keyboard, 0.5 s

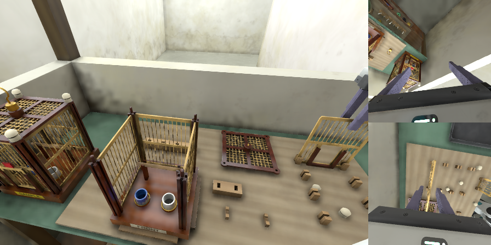R 561 351 468, -7 100 1, -18 0 -98, 42. L -461 159 -3, -36 87 35, -70 0 -71, 128. Base. Head -25 37. Camera 589, 0 60 80, 100 0 0

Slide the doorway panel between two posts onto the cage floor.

R> f12 x40
